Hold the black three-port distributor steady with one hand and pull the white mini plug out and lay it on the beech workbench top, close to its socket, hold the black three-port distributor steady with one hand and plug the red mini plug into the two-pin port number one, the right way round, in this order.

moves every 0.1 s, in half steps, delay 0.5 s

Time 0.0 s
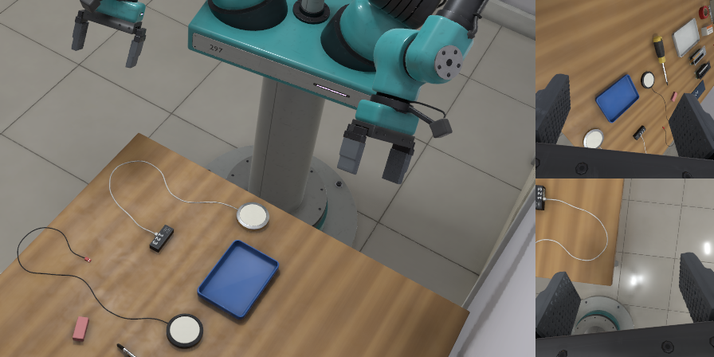C552 R451762519480581445403493525094 L566747447480570431417450474094

hold
R503504493498496500500 L494502499498504498500
R506508482496490499500 L484508501497512496500
R513516467492480500500 L470514502495522495500
R519524453489472498500 L459518500492528493500
R521528444487468497500 L453522500491534494500
R521528444487468497500 L451524502491536494500
R524530448487466497500 L454524504491534494500
R522532448487466495500 L452524504491534494500
R524532448489468494500 L454524504491536496500
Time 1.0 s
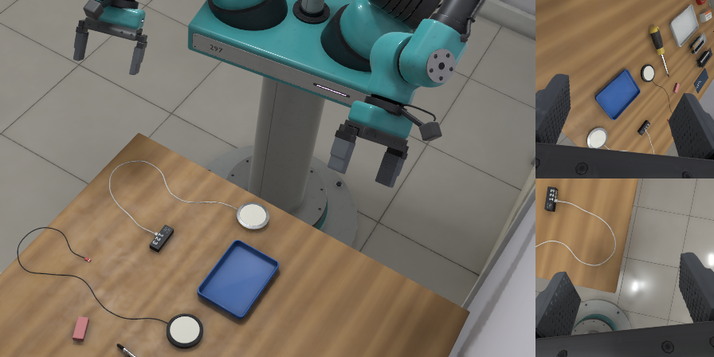C552 R453765514486578440401494514094 L562749448474568432414452485094

R522532448491468494500 L454528504491536496500
R522534450490466492500 L452528504491536496500
R523536452490466492500 L452528504491536496500
R523536454490468492500 L454528504491534496500
R523538454490468492500 L454528504491536496500
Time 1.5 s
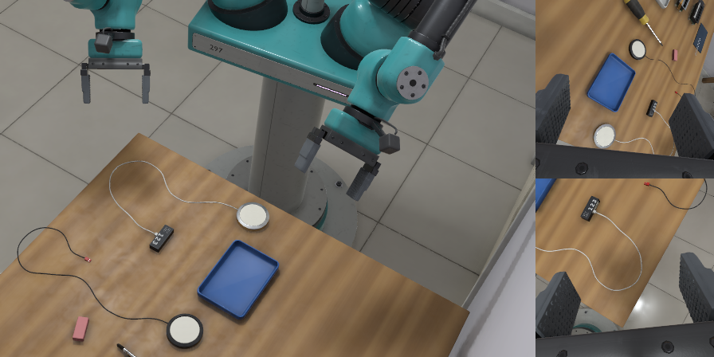C552 R459774499510571430401498484094 L549756448456565438411457518094

R522536457490468492500 L454528506489536496500
R520538457490466492500 L455530508489536498500
R520540459491466494500 L456530505491534498500
R520542459491466494500 L456532505491536498500
R520540461492468493500 L457532507492536500500
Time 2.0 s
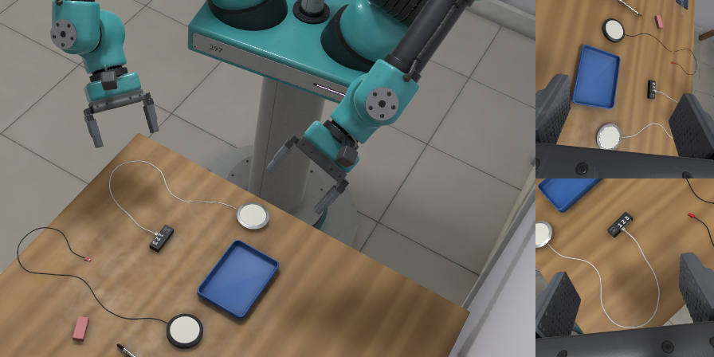C552 R466783486536563431411502455094 L536763449440562449421464550094

R518542461492466493500 L457534507490536500500
R519542463493468495500 L457534507490536500500
R518540468495472497500 L456534505490534500500
R513532475495476497500 L458534507490534500500
R509522484495482497500 L459534509492536500500
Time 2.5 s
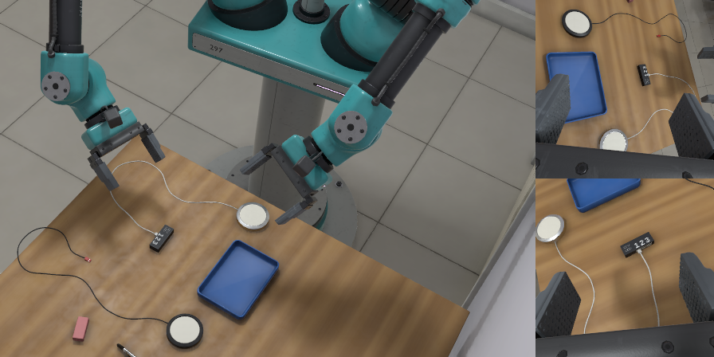C552 R471794475561554442430502429094 L524772451427559467442471576094

R506514491498490498500 L458536507492536500500
L458536507490536500500
R500500498 L461536508490534502500
L461536508490534502500
L462538506490536502500
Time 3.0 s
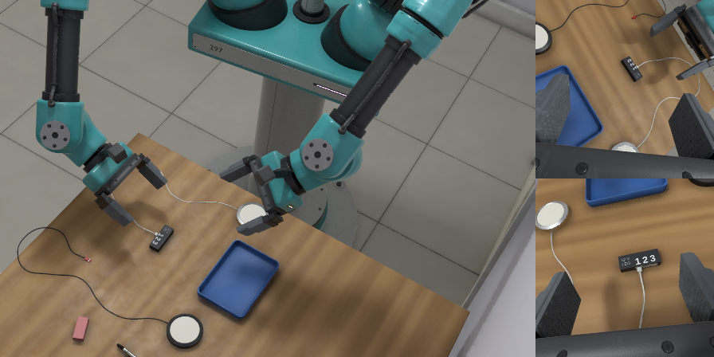C552 R475804466576549458451500413094 L512781453419557487471479593094

L463538508490536502500
L463538508490534502500
L463540508490534502500
L467540507490532502500
L471536506492530502500
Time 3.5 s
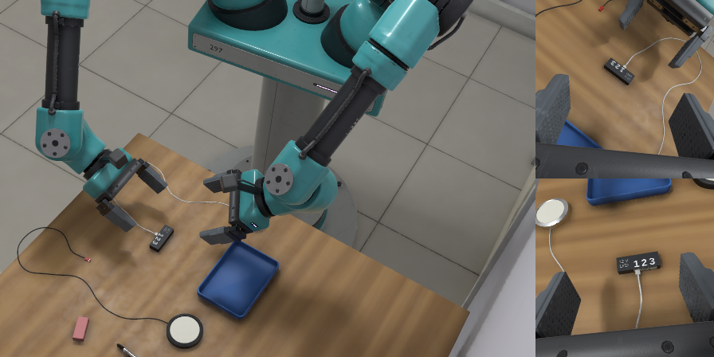C552 R476805465578548460454500411094 L501791455418556510504488599094

L475528505492526502500
L480520504494518499500
L490510502498510498500
hold
L500502498
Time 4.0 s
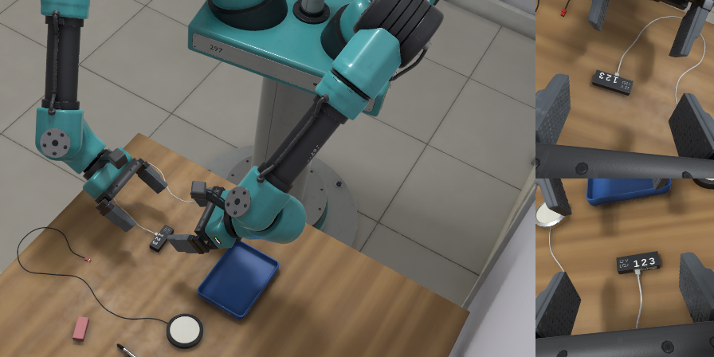C552 R476805465578548460454500411094 L492801457423556531536497593094

hold
R500500500500500500460 L500500500500500502493
R500502500500500500460 L494506501
R500506498500500500460 L484516501500500500484
R499510496500500500460 L476524503
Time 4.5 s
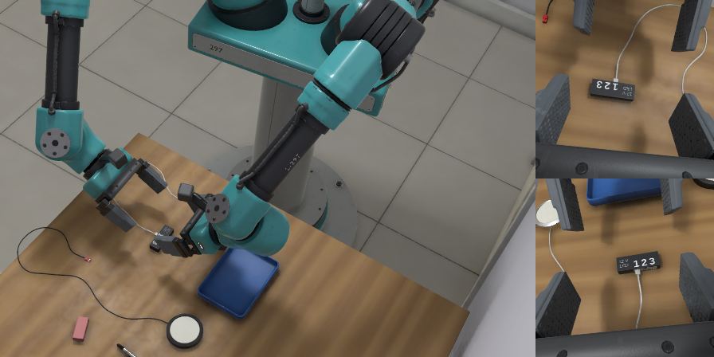C552 R476805465578548460454500411094 L489805458428558538547499588094

R499512496500500500460 L474528503500500500492
R501516494500500500460 L474528503
R501518494500500500460 L478526505498500500494
R499520494 L484526503
R499518494 L490524502500500500482
R499516494 L496516501
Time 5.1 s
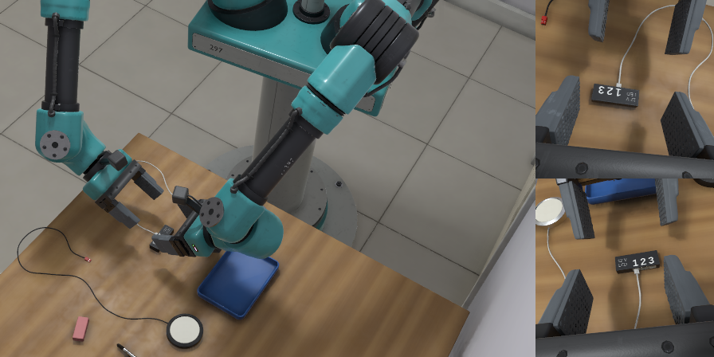C552 R476806465578548460454500411064 L486808458428557539547500588078

R499514494500498500500
R499512496
R499510496 L500506502
R505508495
R515508493 L500506502500500500490
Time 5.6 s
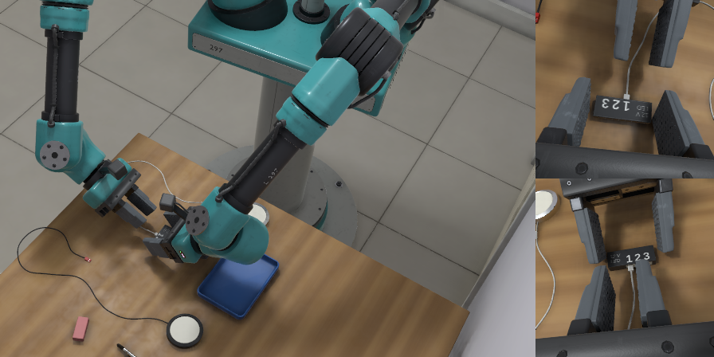C552 R476811463578548460454500411019 L481815459428557538547500588056

R522506489
R524504487
R522502487
R518500490
R511500494
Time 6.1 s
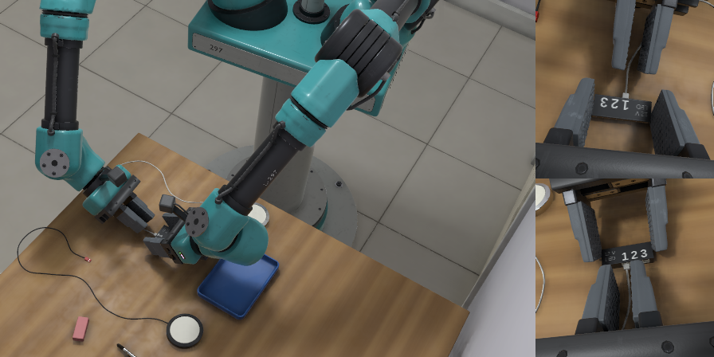C552 R476814462578548460455500411015 L481815459427557538547500588054

hold
hold
R502500498500500500497
R502500498500500500485
R502500498
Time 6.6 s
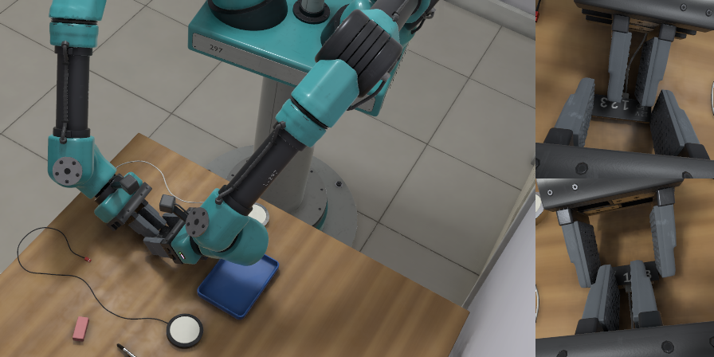C552 R482815459578548460455500411015 L481815459427557538547500588054

hold
hold
hold
R498500500
R495500503 L500506502
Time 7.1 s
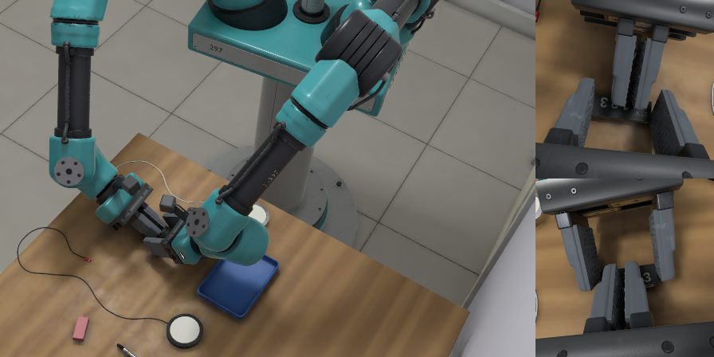C552 R482814459578549460455500411005 L481815459427557538547500588054

R489500506
R484500510
R477500515
R474500524
R490500531
R507500533
R511504524
R505508513500500500510
